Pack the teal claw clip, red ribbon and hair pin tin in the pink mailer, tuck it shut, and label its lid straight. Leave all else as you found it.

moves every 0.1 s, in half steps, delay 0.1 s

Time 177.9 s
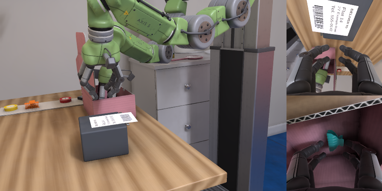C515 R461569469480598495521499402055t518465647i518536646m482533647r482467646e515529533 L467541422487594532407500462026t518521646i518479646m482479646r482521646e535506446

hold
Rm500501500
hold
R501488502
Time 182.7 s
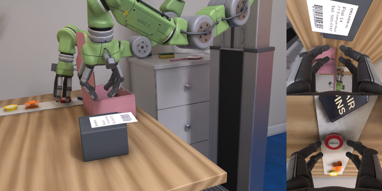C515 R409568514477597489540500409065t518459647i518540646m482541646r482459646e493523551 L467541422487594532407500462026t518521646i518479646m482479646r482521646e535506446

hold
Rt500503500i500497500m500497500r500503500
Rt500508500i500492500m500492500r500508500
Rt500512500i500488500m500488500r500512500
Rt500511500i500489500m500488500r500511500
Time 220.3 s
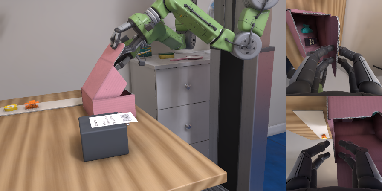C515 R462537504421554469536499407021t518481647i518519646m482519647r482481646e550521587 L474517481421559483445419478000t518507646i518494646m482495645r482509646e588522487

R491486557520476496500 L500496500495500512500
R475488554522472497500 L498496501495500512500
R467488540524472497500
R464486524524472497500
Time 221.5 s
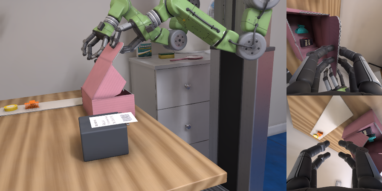C515 R443528515450578462583531454021t518481647i518519646m482519647r482481646e535519569 L473516481417552481452415480000t518508646i518494646m482495645r482509646e592522487

R466498454524470497500
R467504441524470497500 L502498499499500503500
R466512433524472497500
R469514428524472497500
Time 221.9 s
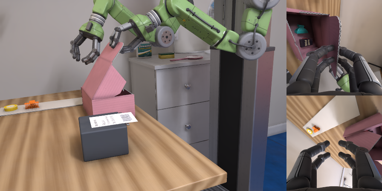C515 R436529504461586468592534479021t518481647i518519646m482519647r482481646e519514559 L473516481416551481452414481000t518508646i518494646m482495645r482509646e592522487

R474518424524470497500
R480524424524470497500
R490534423522472497500 Lm500519490
R502544420522472497500
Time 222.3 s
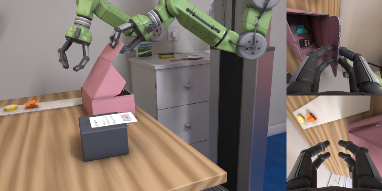C515 R430534487470593477594532506021t518481647i518519646m482519647r482481646e507506547 L473516481416551481452414481000t518508646i518494646m482495645r482509646e593522487

R512554419522472497500
R517558421522472497500
R520550437518478498500
R521540460512484498500 L503500501
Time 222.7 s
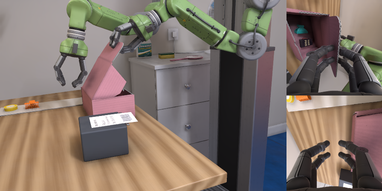C515 R432545470477597488592526531021t518481647i518519646m482519647r482481646e501499533 L473516481416551481452414480000t518508646i518494646m482495645r482509646e593522487

R524532484504492501500e510458493 L505502503495500510500e500502500
R526522502 L508502504494500513500
R522512510498500501500 L506500505
R510504505
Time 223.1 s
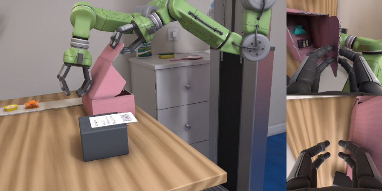C515 R437552467478597491590524537021t518481647i518519646m482519647r482481646e503493530 L474517481414546480457412483000t518508646i518494646m482495645r482509646e596523486

hold
hold
R501500502
hold
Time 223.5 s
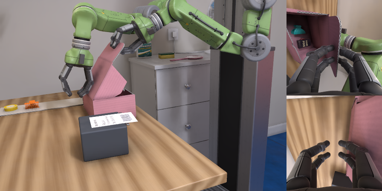C515 R437552467478597491590524537021t518481647i518519646m482519647r482481646e503493530 L474517481414546480457412482000t518508646i518494646m482496645r482509646e596523486

Ri500501501 L503500503497500505500
L506502505494500513500
R501500504501498502500 L508506506490498522500
L512512505486498530500
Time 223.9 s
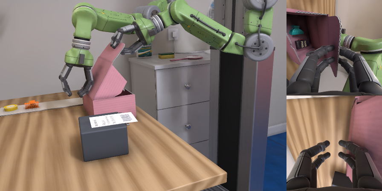C515 R437552468478597491590524537022t518481647i518520647m482519647r482481646e503493530 L474517481411541478462409485000t518508646i518494646m482496645r482509646e599523486

L514516504486500534500t500483491m500518491r500475487
Ri500499499 L513518506484500536500
L512518505484500536500
L510520505484500536500
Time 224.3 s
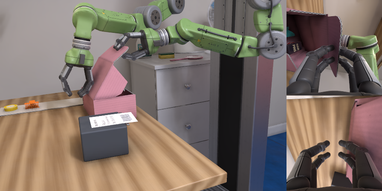C515 R437552468477597491589524537022t518481647i518519647m482519647r482481646e503493531 L476520482405516474485401494000t518508647i518493646m482495645r482510647e610522483

L508522504484500535500
L506522505484500535500
L504522505485500532500
L502522506488502529500
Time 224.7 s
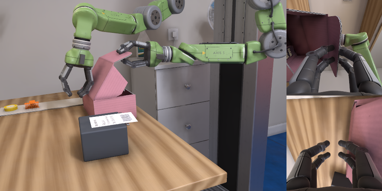C515 R437552468477597491589524537021t518481647i518519646m482519647r482481646e503493531 L478524482404489474510401504000t518508646i518494646m482496645r482510647e613521482

L502524506491502524500
L501526502493500517500
Ri500501501m500501500 L498526501495498512500
L493524498496498508500
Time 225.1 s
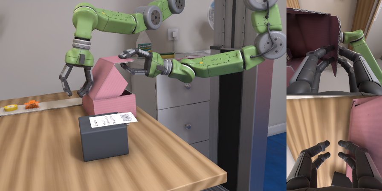C515 R437552468477597491589525537021t518481647i518518646m482518646r482481646e503493531 L479529483406474477525404510000t518508646i518494645m482496645r482509646e610522483

L491524497497500505500t500489494i500515493m500512494r500484492
L489522493499500504500t500497499i500504499m500503499r500497499
Ri500503500 L489522493499498504500t500501500i500499500m500500499r500502500
Rm500502501 L487518494t500501500i500499499m500500499r500503500
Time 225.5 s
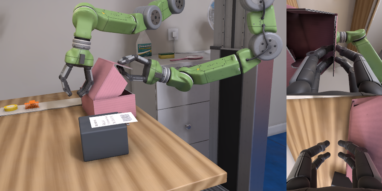C515 R437552468477597491589525537020t518481647i518518647m482518646r482481646e503493530 L477534483407470478528405512000t518509646i518494646m482493647r482508646e605523484

L489516493502498499500t500501500i500498499m500500499r500503500
Rm500502501 L494514494506500492500t500501499i500497500m500499499r500503500
Ri500503501 L499512498508498485500t500505499i500492501m500492500r500506500
Ri500503501 L502508499509494482500t500510499i500487501m500484500r500511500
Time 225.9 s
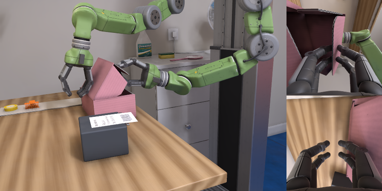C515 R437552468477597491589524537021t518481647i518518646m482519647r482481646e503493530 L475538482406473477525404511007t518514647i518491645m482492646r482513646e603523485

L502508499510490480500t500515499i500483501m500481501r500515500
L500510500512488477500t500515499i500485501r500516500
Ri500503500 L499510503513486475500t500511499r500513500
Rm500501500 L499508503514486472500t500506499
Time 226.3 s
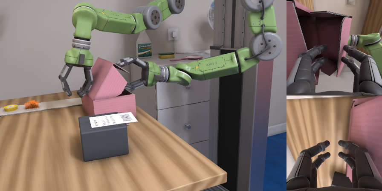C515 R437552468477597491589524537021t518481647i518519647m482519647r482481646e503493530 L475541482406490468509401504043t518533646i518474647m482473647r482530646e605523483

L501510502513488469500t500501499i500504499m500503499r500498499
L502508499512492467500t500492500i500511498m500510498r500487499
R505500503499502504500 L504506501514496464500t500491500i500510498
R505496503494502514500 L509506503516498464500
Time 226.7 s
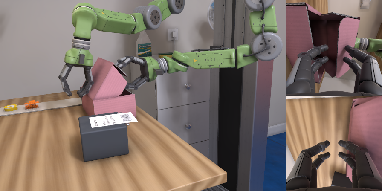C515 R437552468477597491589525537021t518481647i518519646m482519647r482481646e503493530 L476543482409515462486401495038t518532646i518479646m482478645r482533646e605523482

R508492504489500525500i500504501m500501500 L514510506516500464500t500499501i500491501m500491501r500497500
R510490505487500531500 L516514505514500464500i500489502m500490502
R510492505487500531500 L514516504514500464500
R510494505488500527500m500499500 L510516505514498466500
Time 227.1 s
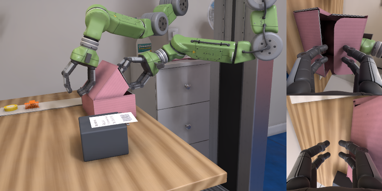C515 R437550468460590484583543535022t518481647i518519647m482520647r482481646e510500536 L479546483416541465462409485040t518529646i518474646m482473646r482529646e605523482

R510496505490500526500 L508516504514498470500
R510496505490500526500 L507514502509500476500
R510498505488500527500 L506514500506500486500
R510498505488500527500 L506514500501498496500
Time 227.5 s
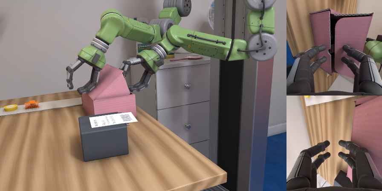C515 R438548468444580477574560531022t518481647i518520647m482519647r482481646e519506543 L481550484425559469445419478041t518528646i518471647m482472647r482529646e602523484

R512500505488500527500i500502500 L509514501497498505500t500497501i500504500m500504500r500497501
R512500505490500526500 L516512503494500514500t500496501i500505500m500505500r500491501
R510504505490502522500 L519508507493500517500t500496501i500505500m500505500r500495500
R508506504i500503500m500501500 L512504505t500495500i500505500m500505500r500494500
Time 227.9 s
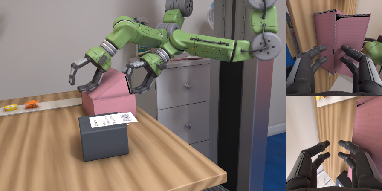C515 R440546469431567472561574526021t518481647i518519647m482518647r482481646e525511549 L484553485422554468450416480033t518524647i518475647m482475647r482524647e605523482

L504502501499500504500t500496500i500505500m500505500
Lt500494498i500508498m500508498r500490497
R503506501499500503500 Lt500499500i500501500m500501500r500498500
Li500501500m500501500
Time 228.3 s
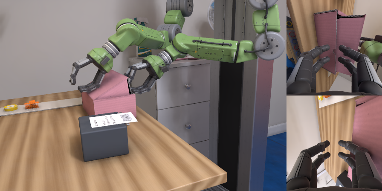C515 R440546469429564471559576525021t518481647i518519647m482519647r482481646e527512551 L484553486420551467453414481020t518518646i518482646m482482646r482517646e607522481

Li500499501m500499501r500503501
R506502505m500501499 L507496502t500499500r500501500
R513484506499500498500 L518488505i500501500m500501500
R529466512503500491500 L530484503497500505500
R555452522508500481500i500501500 L542484487492500513500
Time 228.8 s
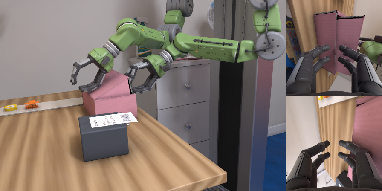C515 R441545469430565471560576525023t518481647i518520647m482519646r482481646e528513551 L486552486420551467453414481021t518518647i518481647m482481647r482518647e608522480

R577458530512498473500i500498500m500500501 L547488468486500521500
R579468530512498471500 L545492463485500526500
R570484528512500473500 L537496465487500525500
R558500524511500475500 L527498473491500518500
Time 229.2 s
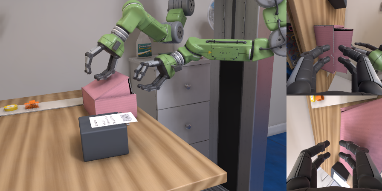C515 R455537475443578475572562531023t518481647i518520647m482520647r482481646e530510553 L495549480414537464465407488020t518518647i518482647m482482646r482518646e620518475

R547514521510500478500 L515500482493500511500
R532528515508500485500 L506500494
R520542510505500490500
R513546508504500492500
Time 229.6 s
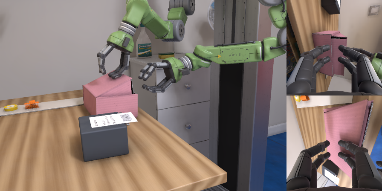C515 R466540479455587481580549535021t518481647i518518647m482518647r482481646e531508554 L498548476411527462473404493020t518518647i518482647m482482646r482518646e625516475

R508540506502500493500
R506532505503500491500
R503524501503500491500i500503501m500503501
R501514502m500504501
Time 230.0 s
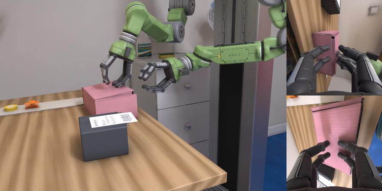C515 R468548480460590483583543536020t518481647i518517646m482517646r482481646e531510555 L498549476411527462473404493020t518518647i518482647m482482646r482518646e625516475

R501498502
R498476501i500504501m500504501
R493454498500500500500i500502500
R486438494501500497500i500500499m500499500 L503498501
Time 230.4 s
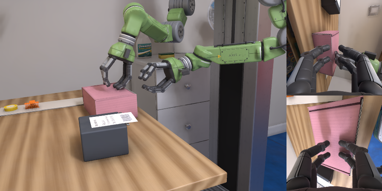C515 R468548480462591484584541536022t518481647i518520647m482520647r482481646e530509554 L498549476412527462473404493020t518518647i518482647m482482646r482518646e625516474

R481430492502500493500
R471424488506500487500i500499500
R464424486508500485500
R470440486506500486500
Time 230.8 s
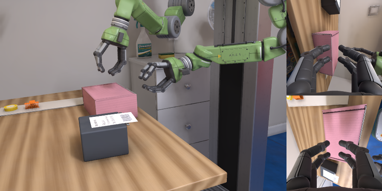C515 R463534478467593486586536537022t518481647i518520646m482519647r482481646e524502547 L499548476412527462474404493020t518518647i518482647m482482646r482518646e625516474

R481460493503502491500
R491480499503502495500
R501492502
hold
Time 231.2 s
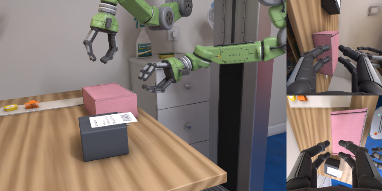C515 R459525476475596489589527538022t518481647i518519647m482519647r482481646e517494540 L498549476412527462473404493020t518518647i518482647m482482646r482518646e625516474

hold
hold
hold
R499500503 L499500503
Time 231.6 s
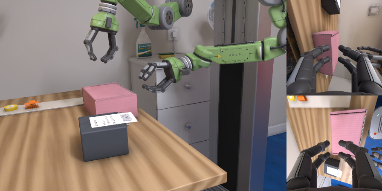C515 R459525476475596490589527538022t518481647i518519647m482519647r482481646e517494540 L499548476412527462473404493020t518518647i518482647m482482646r482518646e625516474

hold
R501500502
hold
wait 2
B497505500
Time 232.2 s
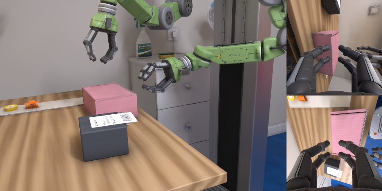C515 R459525476475596490588527538022t518481647i518519647m482519647r482481646e517494540 L498549476412527462473404493020t518518647i518482647m482482646r482518646e625516474

B492515500
B484528500
L511496496501500502500 B478540500
B474548500
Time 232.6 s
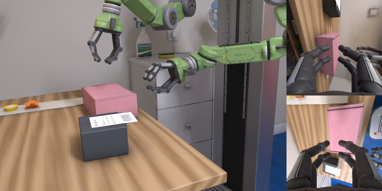C515 R465526472475596489589527538022t518481647i518519647m482519647r482481646e523494536 L505549472412528462473404493020t518518647i518482647m482482646r482518646e631516471

L511498494 B472550500
B473549500
B476543500
B482533500
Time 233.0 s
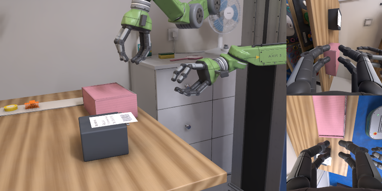C515 R489524458474596490588528538022t518481647i518519647m482519647r482481646e544494524 L528548458411527462474404493020t518518647i518482647m482482646r482518646e652516458

B489520500
B496507500
hold
hold
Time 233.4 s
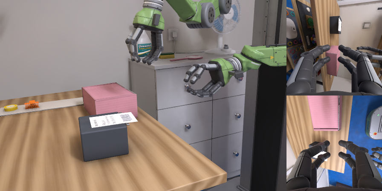C515 R496525454474596490588528538022t518481647i518519647m482519647r482481646e554494518 L535548454411527462474404493020t518518647i518482647m482482646r482518646e661516452

hold
hold
hold
hold
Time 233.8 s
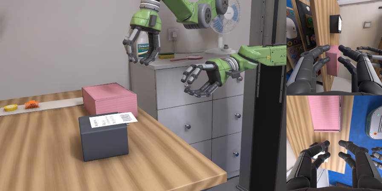C515 R494525455475596489589527538022t518481647i518519647m482519647r482481646e553494518 L534548455412527462474404493020t518518647i518482647m482482646r482518646e661516453

hold
hold
R493500504 L496500501
R470506510 L491500490
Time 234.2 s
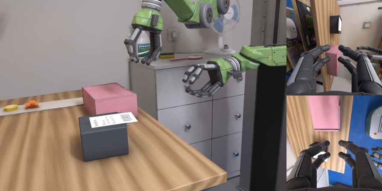C515 R495525454475596490588527538022t518481647i518519647m482519647r482481646e553494518 L534548454411527462474404493020t518518647i518482647m482482646r482518646e661516453

R442512516501500497500 L479500475
R421516523501500496500 L460502454
R413516523501500496500 L444504436
R410518527 L436504426499500503500
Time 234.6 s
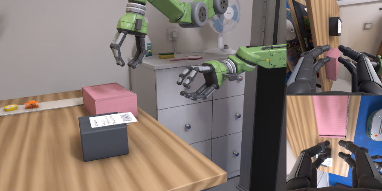C515 R481528458477597490589525538022t518481647i518519647m482519647r482481646e547493517 L528549447411527462474404493020t518518647i518482647m482482646r482518646e659518459

R410518527501500497500 L435502422
R412518526 L435502420
R413516523499500498500 L435502420501500502500
R413516523501500497500 L438502423
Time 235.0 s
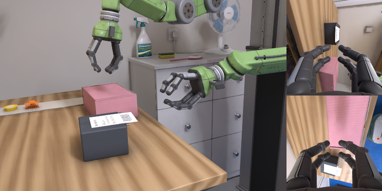C515 R462533463480598491590522538022t518481647i518519647m482519647r482481646e535489515 L513550429411526462475403493020t518518647i518482647m482482646r482518646e646522468

R413516523501500497500 L445502432499500503500
R421514521 L459500450
R433512519500500500500 L476500470
R462506512 L492498488
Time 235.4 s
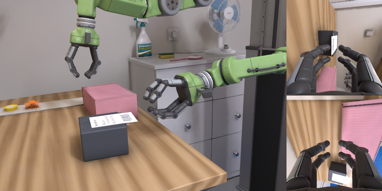C515 R443536467483598492590519539022t518481647i518519647m482519647r482481646e521481514 L502551416411524462477403494020t518518647i518482647m482482646r482518646e631524466

R489498506 L499498498
hold
hold
hold
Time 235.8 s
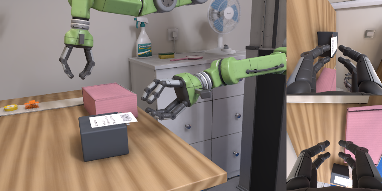C515 R440537469483598492590519538022t518481647i518519647m482519647r482481646e517477514 L501551415411524462477403494020t518518647i518482647m482482646r482518646e629524466

hold
hold
R504498501
hold
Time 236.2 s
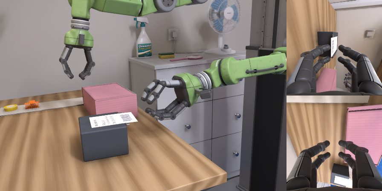C515 R440537468482598492590519538022t518481647i518519647m482519647r482481646e517477514 L501551415411524462476403494020t518518647i518482647m482482646r482518646e629524466

hold
hold
hold
hold
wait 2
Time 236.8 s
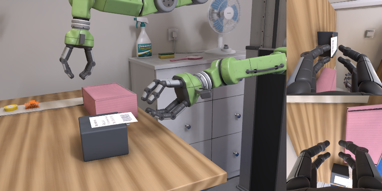C515 R440537468482598492590519538022t518481647i518519647m482519647r482481646e517477514 L501551415411524462476403494020t518518647i518482647m482482646r482518646e629524466

Le497494499
hold
hold
L502500499
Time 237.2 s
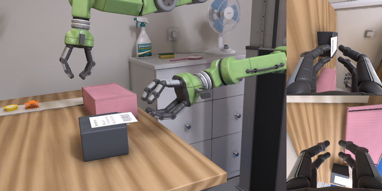C515 R440537468482598492590519538022t518481647i518519647m482519647r482481646e517477514 L501551415411524462476403494020t518518647i518482647m482482646r482518646e629523466

hold
hold
L503498501
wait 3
Le486442494
Le484436495
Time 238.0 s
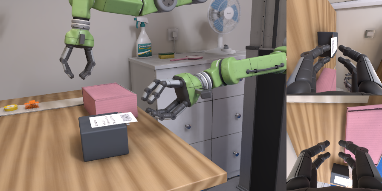C515 R440537468482598492590519538022t518481647i518519647m482519647r482481646e517477514 L501551415411524462476403494020t518518647i518482647m482482646r482518646e629523466

Le483432493
Le481426493
Le481422492
Le479418492
Le479416492
Le476412491
Le476410491
Le476406491
Le474404491
Le474402490
Le474400490
Le474398490
Le472396490
Le472396490
Le471394488
Le471392488
Le471390488
Le469390489
Le469388489
Le469388489
Le469386489
Le469384487
Le467384488
Le467382488
Le467382488
Le467382488
Le467380488
L494506500499500503500
L479516494498500507500
L468522491499500509500e462500485
L466518492499500509500e460502486
